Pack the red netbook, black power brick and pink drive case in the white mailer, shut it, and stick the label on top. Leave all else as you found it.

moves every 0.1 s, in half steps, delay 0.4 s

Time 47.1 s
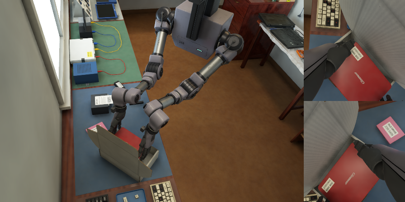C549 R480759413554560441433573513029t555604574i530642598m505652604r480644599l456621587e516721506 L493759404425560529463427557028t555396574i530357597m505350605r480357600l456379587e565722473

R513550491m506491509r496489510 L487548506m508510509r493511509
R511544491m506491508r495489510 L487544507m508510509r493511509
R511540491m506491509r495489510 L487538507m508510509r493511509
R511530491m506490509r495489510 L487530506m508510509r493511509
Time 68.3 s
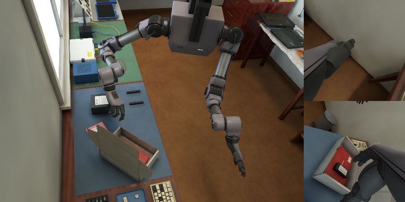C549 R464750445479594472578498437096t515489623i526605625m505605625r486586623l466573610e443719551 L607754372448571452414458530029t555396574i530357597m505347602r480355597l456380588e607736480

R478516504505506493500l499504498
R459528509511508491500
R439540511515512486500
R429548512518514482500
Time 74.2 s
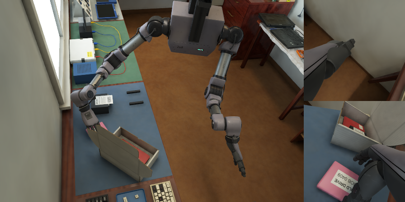C549 R433791450506600504559500419096t515489623i526604624m505605625r484606621l460601604e453730535 L607754372448571452414458530029t555396574i530357597m505347602r480355597l456380588e607736480

hold
hold
hold
hold
hold
hold
hold
hold
hold
hold
hold
hold
Ll500501501
Ll500498497
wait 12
R500510500
R500520502
R500528502
R498530502
R498528502
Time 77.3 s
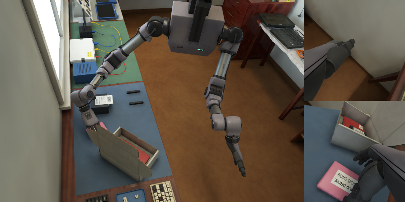C549 R433792450506600504559500419096t515489623i526604624m505605625r484606621l460601604e453731534 L607754372448571452414458530029t555396574i530357597m505347602r480355597l456380588e607736480

R500522500
R502512500
R500504500 Ll500501501
Ll500498497
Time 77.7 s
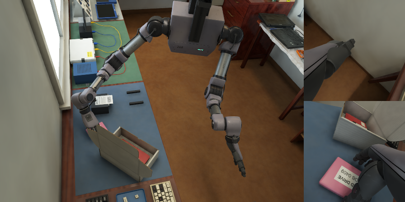C549 R433798450506600504559500419096t515489623i526604624m505605625r484606621l460601604e456733532 L607754372448571452414458530029t555396574i530357597m505347602r480355597l456380588e607736480

hold
hold
hold
hold
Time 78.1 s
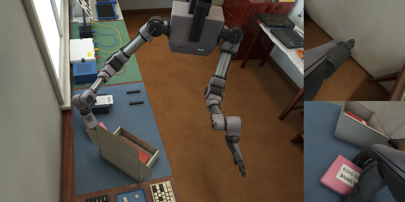C549 R433800450506600504559500419096t515489623i526604624m505605625r484606621l460601604e456733532 L607754372448571452414458530029t555396574i530357597m505347602r480355597l456380589e607736480

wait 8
Rt500507501i499494501m500497500r500496500l500498501
Rt500510501i499492501m500494500r501494500l501496502
Rt500509501i499492501r501494500l501497502
Rt500507500i499495500m500494500r501494500
Rt500506500i500495500m500494500r501494500l500498501
Rt500506500i500496500m500494500r501494500l501496502
Rt500501500i500501500m500494500r501494500l501496502 Ll500501501
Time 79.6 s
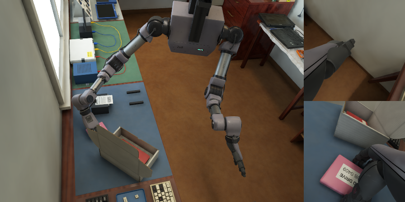C549 R433800450506600504559500419086t515498624i525597625m505600625r484600621l461598605e456733532 L607754372448571452414458530029t555396574i530357597m505347602r480355597l456380588e607736480

Ri500501500m500494500r500499500l501496502 Ll500498497
Rt500510501i500496501m500499501r500498501l501495502
Rt501522500i499490501m500497500r500498501l501495502
Rt501531498i499485500m500495500r500496500
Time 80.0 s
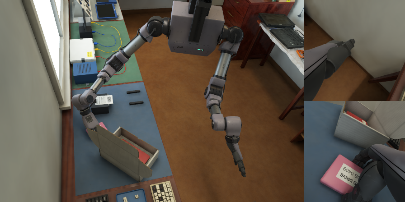C549 R433800450506600504559500419080t515500624i525595625m505595625r485594621l462594607e456733532 L607754372448571452414458530029t555396574i530357597m505347602r480355597l456380588e607736480

Rt501531498i499485501m500492500r500497500
R500494500t501529498r500496500
R498474502i499484501r500495501
R494454505
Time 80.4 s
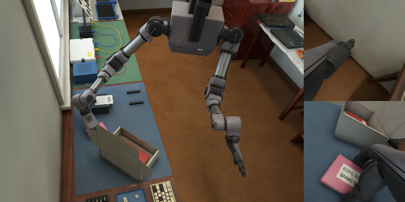C549 R433800450506600504559500419077t515502624i525594625m505595625r485594622l463589609e456733532 L607754372448571452414458530029t555396574i530357597m505347602r480355597l456380589e607736480

R493436507t502529498
R498428502502502500500
R517422490506506499500r500496500
R540426476508512499500
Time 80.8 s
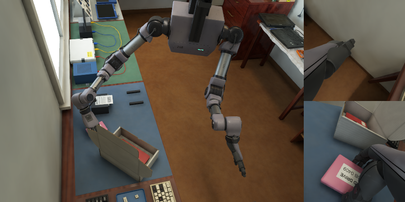C549 R433795451506600504559500419077t514503624i525594626m505595625r485595622l463588609e454731535 L607754372448571452414458530029t555396574i530357597m505347602r480355597l456380588e607736480

R560432461510520501500
R571442450512528503500
R575456446510534503500
R573470448504536502500
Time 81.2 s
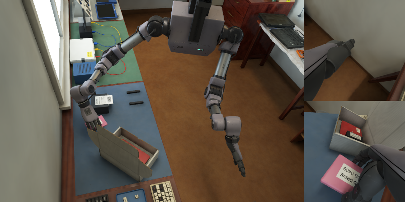C549 R436779449506600507555503417077t514503624i525594626m505595625r485595622l463588609e449727539 L607754372448571452414458530029t555396574i530357597m505347602r480355597l456380588e607736480

R575482450500538502500
R577490449498538502500
R577496451496536500500
R580500455492536499500t503529498
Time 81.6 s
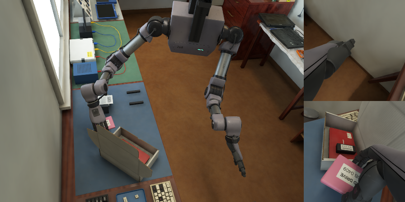C549 R451769438506599513534510406077t514503624i525594626m505595625r485595622l463588609e458735531 L607754372448571452414458530029t555396574i530357597m505347602r480355597l456380588e607736480

R578502457490536499500 Ll500501501
R574504460492536499500 Ll500498497
R568506458494536499500
R562510457494538499500
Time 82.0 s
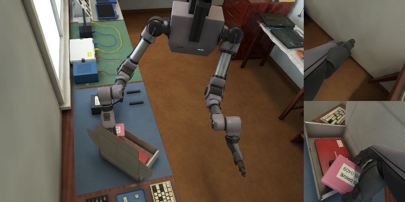C549 R468767427509599507506507400077t514503624i525594626m505595625r485595622l463588609e479746522 L607754372448571452414458530029t555396574i530357597m505347602r480355597l456380588e607736480

R553512454496538500500
R549512448498536502500
R547512436500536504500
R543512433501534506500
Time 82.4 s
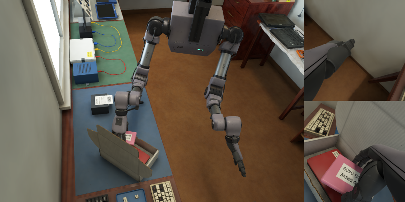C549 R483769418512599499478501403077t515503624i525594626m505595625r485594622l463588609e503751514 L607754372448571452414458530029t555396574i530357597m505347602r480355597l456380589e607736480

R532510444501526506500
R522508459503518506500
R510504479500510504500
hold
